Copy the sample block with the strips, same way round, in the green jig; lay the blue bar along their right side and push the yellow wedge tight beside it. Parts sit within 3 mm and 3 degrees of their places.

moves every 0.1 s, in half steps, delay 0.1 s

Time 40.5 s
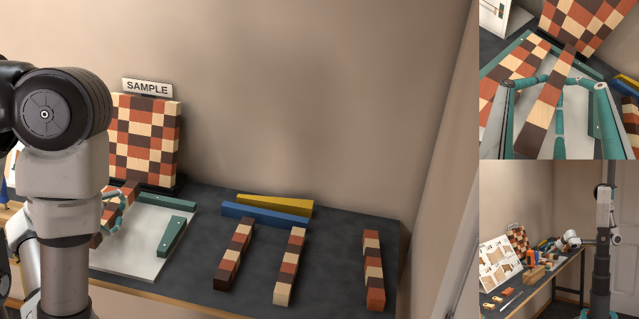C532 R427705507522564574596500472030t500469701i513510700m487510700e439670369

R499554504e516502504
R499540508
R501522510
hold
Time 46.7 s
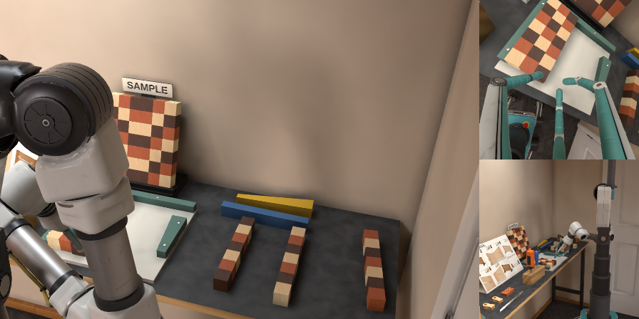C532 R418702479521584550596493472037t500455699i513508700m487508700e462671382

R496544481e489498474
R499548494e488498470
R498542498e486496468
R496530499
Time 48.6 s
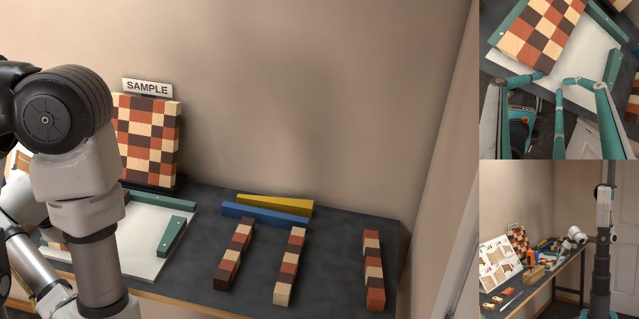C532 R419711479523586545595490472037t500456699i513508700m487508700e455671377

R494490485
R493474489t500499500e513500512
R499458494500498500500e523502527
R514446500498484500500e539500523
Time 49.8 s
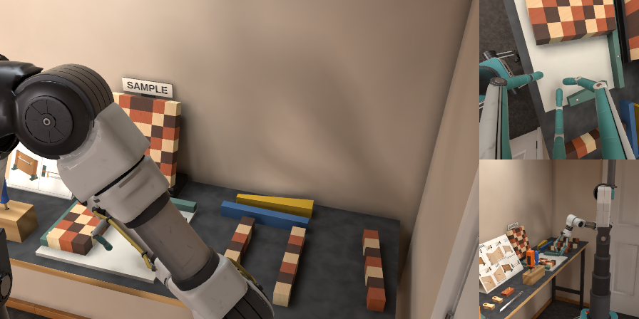C532 R442703480486593533580491559037t500455699i513508700m487508700e501655383

R627488531482356484500
R627490531485356480500
R625490529489356478500
R624492526495354477500
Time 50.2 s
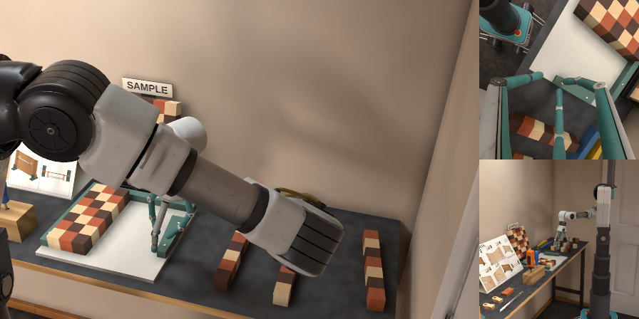C532 R462702483479597509515494599037t500455699i513508700m487508700e526630399

R622494522499354476500
R622496520505352476500
R621496518509356477500
R611502517513368481500
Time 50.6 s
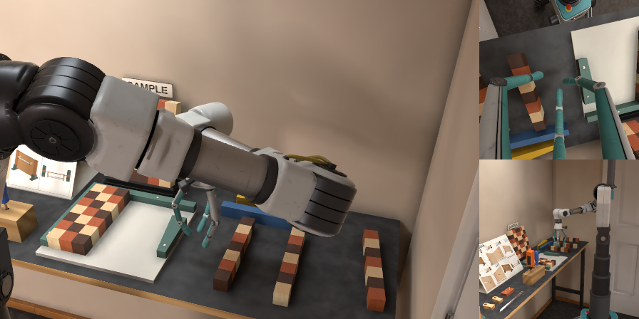C532 R482702486490599496440497580037t500455699i513508700m487508700e531619408

R593510512512388485500
R565520509509420489500
R538526503507452493500
R516526500
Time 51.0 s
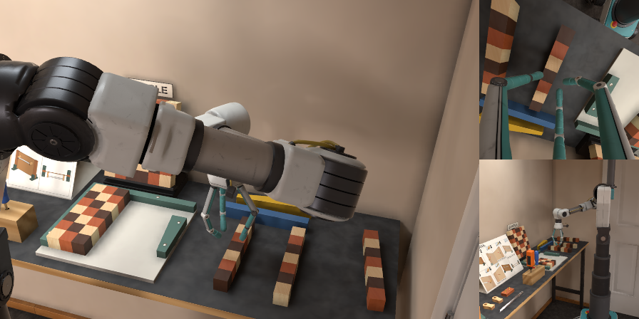C532 R497704489499600499406499535037t500455699i513508700m487508700e535612408

R504522499
hold
hold
hold
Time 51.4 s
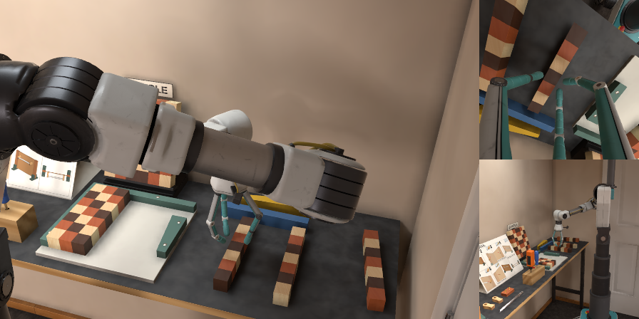C532 R499707489500600500404500529037t500455699i513508700m487508700e534612407

R498498498
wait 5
R498496498
hold
hold
R496504497
R496512497
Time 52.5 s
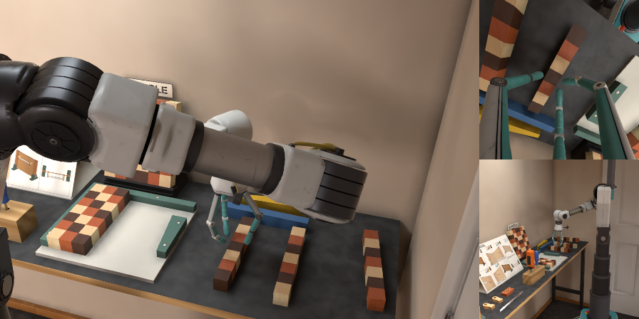C532 R499707489500600500404500529037t500455699i513508700m487508700e534612407

R495528495
R495538495
R495538495
R496530497
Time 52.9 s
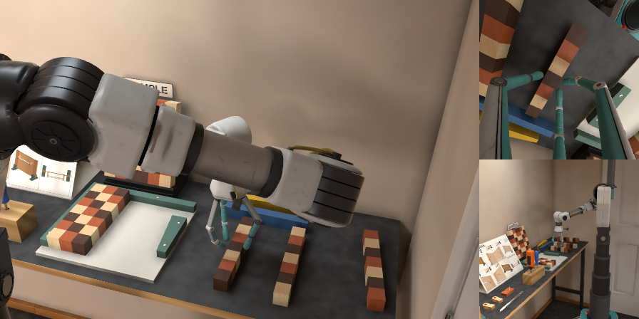C532 R498712488500600500404500529037t500455699i513508700m487508700e534614407

hold
hold
R498500498
hold
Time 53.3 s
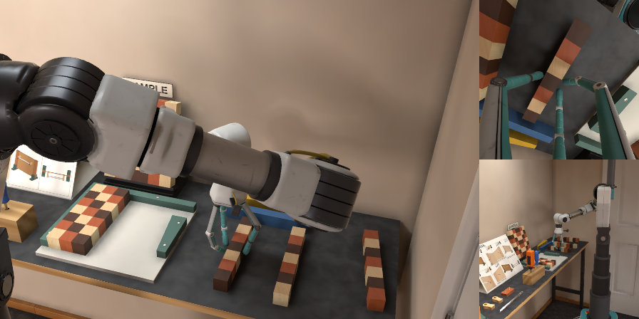C532 R498715488500600500404500529037t500455699i513508700m487508700e533616407

hold
Rt500515500
hold
Rt500515500
Rt500515499i501498500m499498499
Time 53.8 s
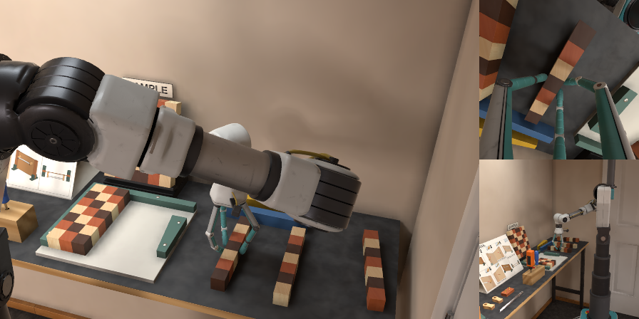C532 R498715488500600500404500529031t500465700i513509700m487509700e533616407

Rt500517498i501496499m499496498
Rt500519497i501493499m499493498
Rt500521495i501489499m499489498
Ri500485498m500485498
Ri500482497m501482497
hold
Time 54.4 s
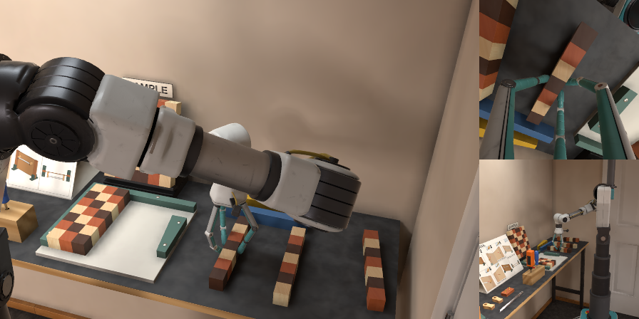C532 R498715488500600500404500529031t500470701i514512700m486512699e533616407

hold
hold
R498492498
R498484498
R498462498
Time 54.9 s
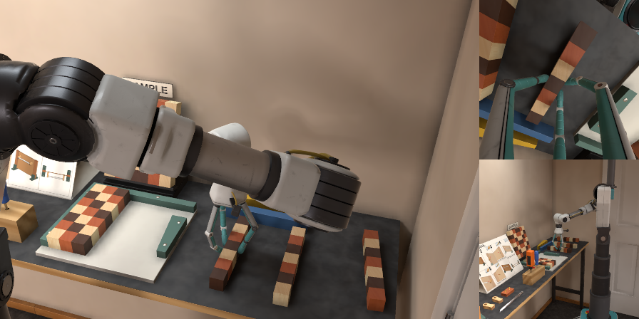C532 R498715488500600500404500529030t500469701i514510700m486510699e533616407

R496438499500502500500
R490422501500512500500
R477416505500530500500
R452430510500562500500
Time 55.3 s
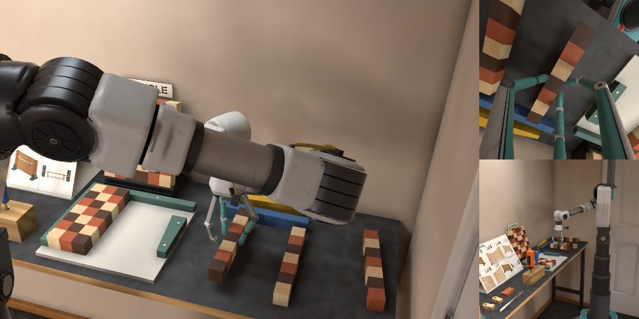C532 R498706488500600500405500532030t500468701i514509700m487510699e534613407

R429450517500594500500
R411472520500622500500
R402486525500638500500e443600537
R396492525500646500500
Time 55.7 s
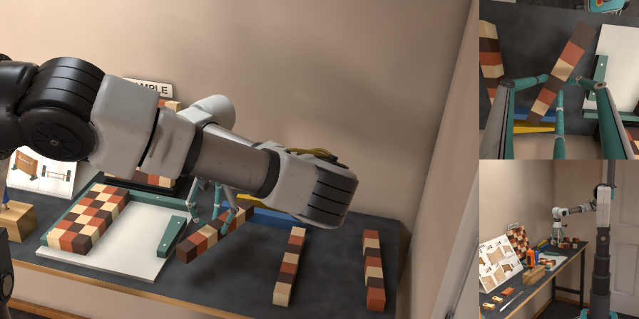C532 R488699491500600500431500573030t500468701i514509700m487510699e532617410

R394496524500648500500
R394496524500650500500
R394496524500650500500e423580550
R394496524500650500500e438548560
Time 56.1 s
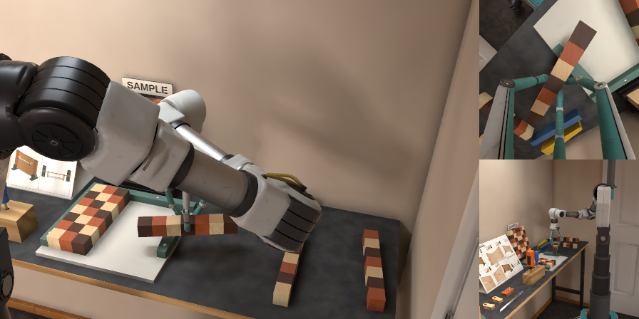C532 R472699496500600500503500600030t500468701i514509700m487509699e520634417

R394496524500650500500e453522568
R394496524500650500500e458510571
R394496524500650500500e458506571
R394496524500650500500e451508568
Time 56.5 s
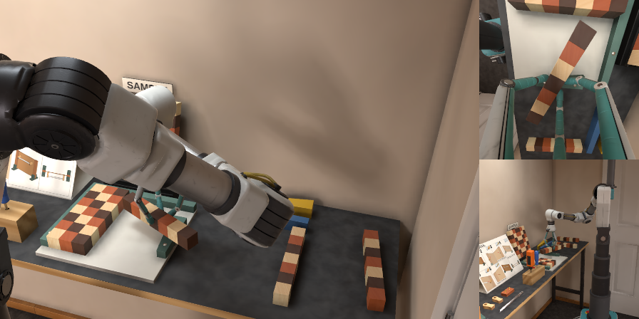C532 R455699500500600500574500567030t500468701i514509700m487509699e511641427

R396496525500646500500e432528556
R406498522500632500500e422542538
R421502518502610500500e422548522
R446508509502576500500
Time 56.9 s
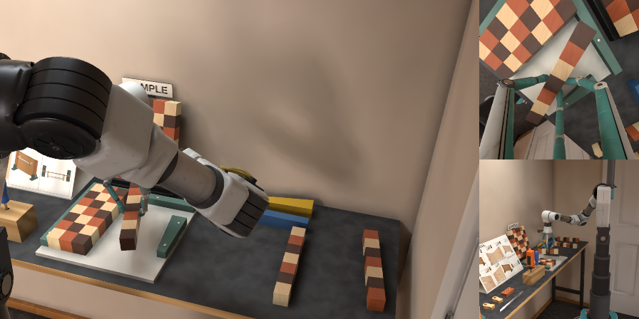C532 R440699504500600499600500498030t500468701i514509700m487509699e501645437

R469512504502544500500
R486510500
R494506499
R496502499500502500500
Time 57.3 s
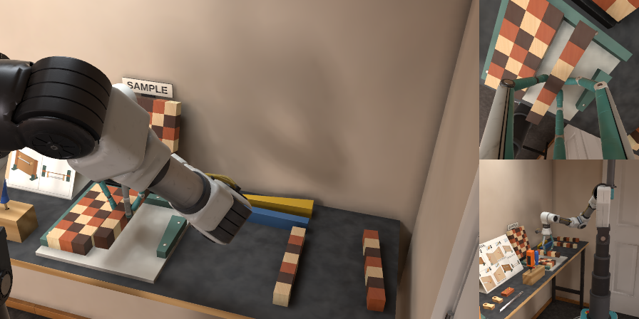C532 R435701505500600500596500472030t500468701i514509700m487509699e493650438

hold
R498498498
hold
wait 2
R496502499
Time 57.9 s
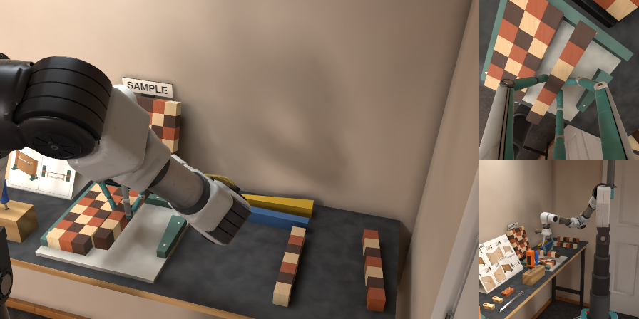C532 R435701505500600500596500472030t500468701i514509700m487509699e493650438

R496510499500502500500
R494526499
R494542499
R496550499
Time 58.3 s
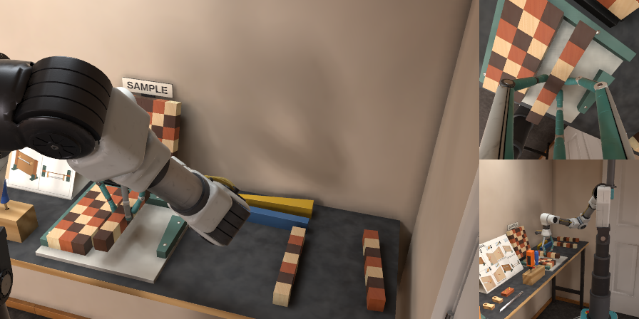C532 R435704506500600500596500471030t500468701i514509700m487509699e493650438

R499550504
R501534506
R501520508
R499506506
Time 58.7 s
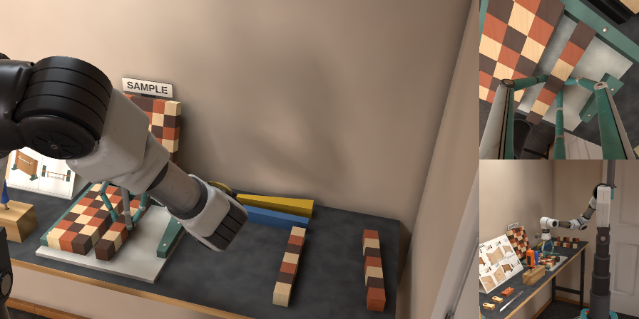C532 R435711506500600500596500471030t500468701i514509700m487509699e491652436

R499500504
hold
hold
hold
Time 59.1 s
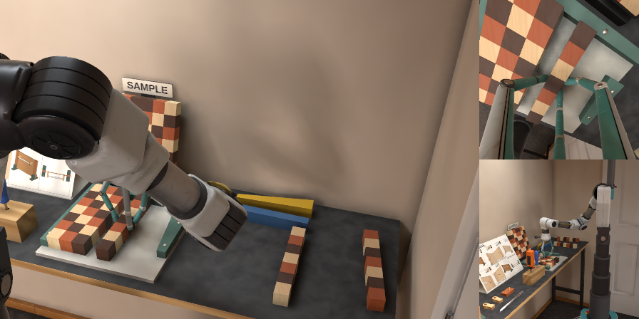C532 R435712507500600500596500471030t500468701i514509700m487509699e491652436

hold
Rt500484500i499497500m500497500
Rt500483500i499496500m500495500
Rt500482500i498496499m500495500
Rt500488499i499500500m501500500
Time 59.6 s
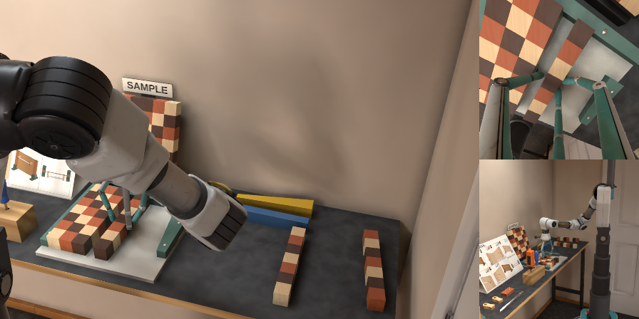C532 R435712507500600500596500471038t500453701i513506700m486506699e491652436

R496498497t500498499i500502500m501502500
Rt500503499m501504500
Rt500506500m500502500
Rt500506501
Rt500503500
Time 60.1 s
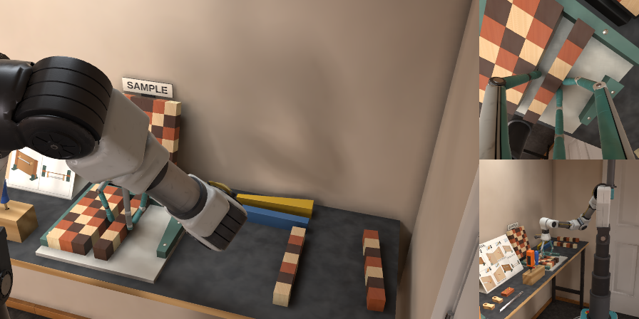C532 R435712507500600500596500471039t500452700i513507699m487508699e491652436

hold
hold
R503498496504500513500
R507498495508500529500e551490452
R517498494515500556500
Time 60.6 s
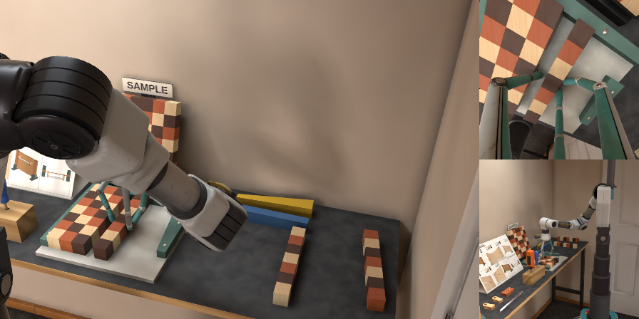C532 R435712507499600500596501471037t500455700i513507699m487508699e492652436

R521498493521498573500
R514496498521500567500
R499492504516500546500
R478492511
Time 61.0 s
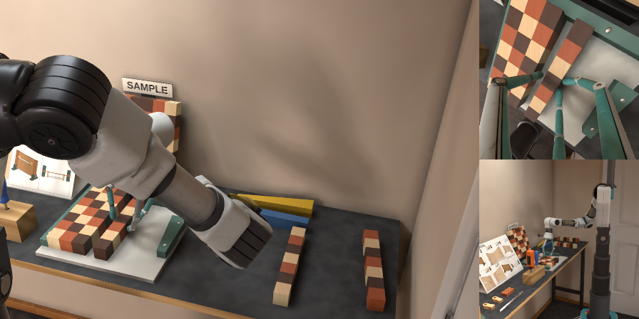C532 R435712507468594508590533473037t500455700i513508699m487508699e504650421

R464496513i501500500
R464498511501500504500
R473498507i502498500m499499500
hold
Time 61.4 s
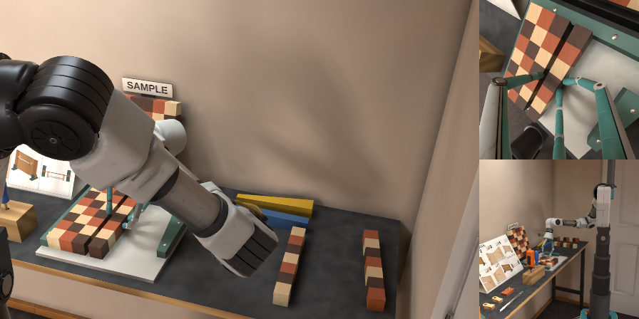C532 R431711509458590512586543474038t500455700i513508700m487508700e503651419

R498498498i501497500
R513498494i500498500
R523498491i499499500
R521498491i499501500
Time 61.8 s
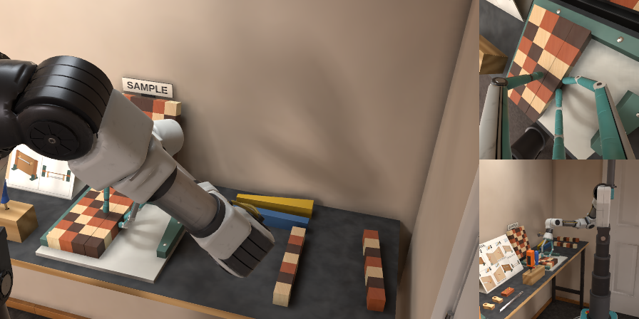C532 R430711510458590512586544474038t500455700i515506700m486507700e503651419

Ri499502500
hold
hold
hold
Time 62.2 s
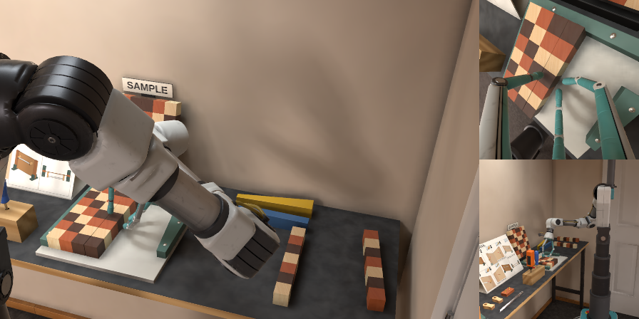C532 R433711509458590512586544474037t500455700i513507700m486507700e505650418

hold
R498492498
R498482498
R500464498
R508450497500500498500
R533450492501498496500
